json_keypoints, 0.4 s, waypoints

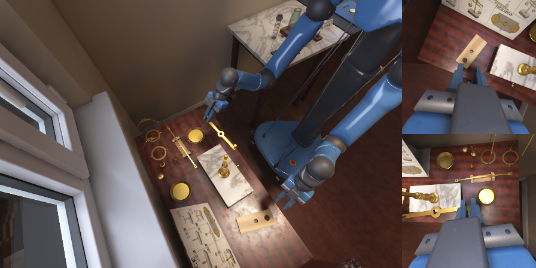R 698 -98 255, 54 13 -83, 22 -98 -1, 11. L 605 369 214, 48 15 -86, 28 -96 -1, 27. Base. Camera 908 381 1054, -16 -46 -88, -90 43 -6
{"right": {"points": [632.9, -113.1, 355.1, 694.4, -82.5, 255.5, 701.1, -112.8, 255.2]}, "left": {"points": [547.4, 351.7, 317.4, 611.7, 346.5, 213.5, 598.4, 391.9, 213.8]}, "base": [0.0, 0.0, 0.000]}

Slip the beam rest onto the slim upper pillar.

{"right": {"points": [656.9, -3.1, 428.0, 721.6, 18.5, 328.7, 724.1, -1.5, 328.1]}, "left": {"points": [546.9, 351.7, 317.6, 611.3, 346.4, 213.8, 598.0, 391.9, 214.0]}, "base": [0.2, 0.0, 0.000]}
